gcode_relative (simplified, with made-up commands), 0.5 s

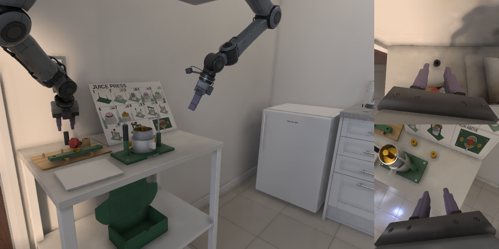R 196 -234 176, 35 24 -91, 57 -82 0, 34. L 549 187 91, 49 -10 -86, -19 -98 0, 38. Base. Camera -475 495 334, 68 -70 -24, -72 -70 1

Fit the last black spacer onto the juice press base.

T2 G91 G1 X9.2 Y-1.2 Z-16.2
